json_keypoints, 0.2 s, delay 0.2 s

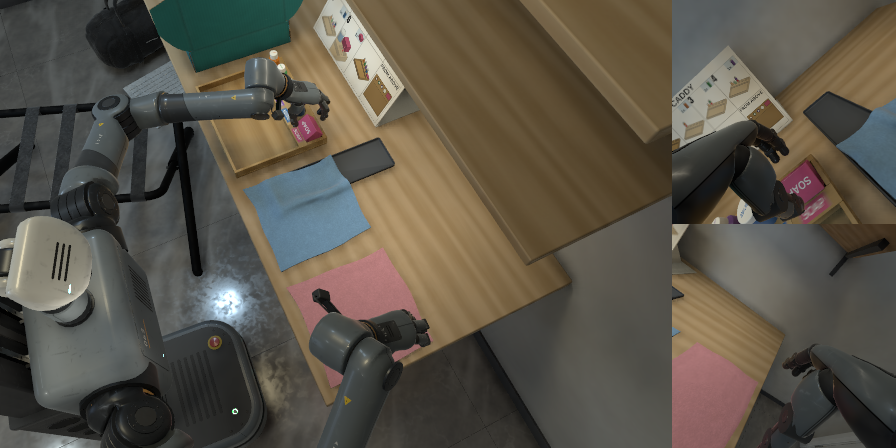R 536 -218 263, 0 0 -100, 100 0 0, 96, tips 17 -13 122, 29 106 123, 6 107 125, -18 107 121. L 614 422 90, 1 1 -100, -100 -4 -1, 57, tips 17 -10 124, 27 -84 125, 6 -84 125, -13 -40 66. Base. Camera 352 -384 1207, 17 39 -90, 93 -37 2
{"right": {"points": [535.9, -217.7, 382.9, 477.8, -217.7, 263.0, 593.8, -217.7, 262.9], "thumb": [16.8, -12.7, 121.9], "index": [29.1, 106.0, 123.5], "middle": [5.6, 107.0, 124.6], "ring": [-18.0, 106.8, 121.1]}, "left": {"points": [612.9, 419.9, 210.2, 575.3, 420.1, 89.9, 652.3, 423.2, 90.5], "thumb": [16.7, -10.2, 123.9], "index": [26.9, -83.9, 124.7], "middle": [5.6, -83.7, 125.0], "ring": [-13.1, -40.0, 66.5]}, "base": [0.0, 0.0, 0.000]}

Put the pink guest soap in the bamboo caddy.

{"right": {"points": [535.7, -217.7, 383.0, 477.7, -217.6, 263.0, 593.7, -217.6, 263.0]}, "left": {"points": [601.5, 412.0, 217.3, 566.8, 431.6, 95.0, 656.8, 410.3, 101.1], "thumb": [16.7, -2.3, 123.8], "index": [27.5, -91.0, 124.7], "middle": [5.6, -91.8, 124.9], "ring": [-13.2, -40.0, 66.6]}}
